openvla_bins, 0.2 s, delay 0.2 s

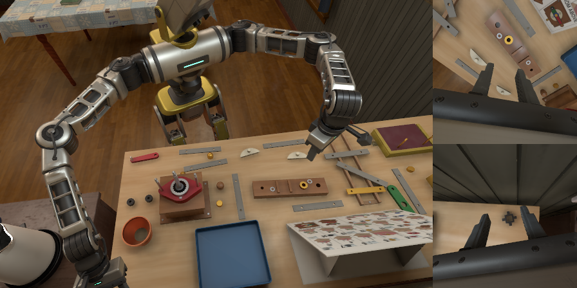R -266 427 619, 25 90 35, -93 33 -18, 53. L 303 26 705, 5 57 82, -77 54 -34, 39. Base. Camera 827, -4 -57 -82

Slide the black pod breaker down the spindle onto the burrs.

129 130 130 128 128 128 122 128 128 128 128 128 128 90 128 128 128
